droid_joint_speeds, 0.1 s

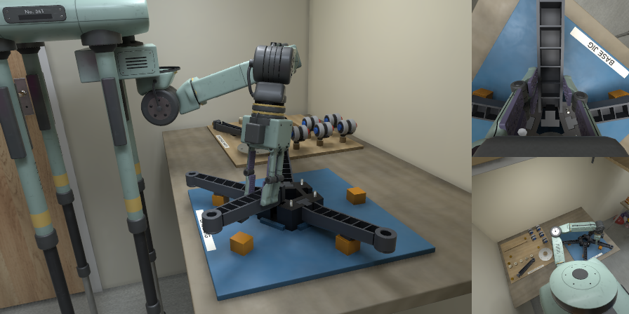R joints 12 106 82 104 -114 -81 28, 372 -476 112, -19 -14 -97, -58 82 0, 36. Torso joints 596. Base. Camera 181 -1066 419, 23 91 -35, 96 -26 -6

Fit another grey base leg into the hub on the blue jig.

[0.00, -0.07, 0.06, 0.06, 0.09, 0.06, -0.03, 1.00, 0.000, 0.000, 0.000, 0.00]
